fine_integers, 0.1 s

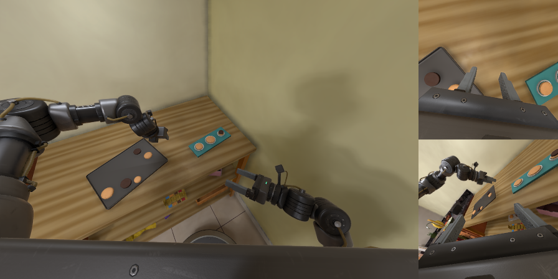R 353 -90 156, 48 86 -17, 66 -48 -57, 110. L 603 267 80, 44 -1 -90, -1 -100 1, 50. Base. Camera 127 2 649, 64 1 -77, 2 -100 0
35311,-8967,15599,-18180,-4104,-10473,11000,60306,26676,7974,30511,-91,7097,5000,0,0,0

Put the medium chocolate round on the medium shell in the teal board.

35311,-9000,15593,-18184,-4101,-10476,11000,58611,32308,7866,30759,683,6870,5000,2,1,0
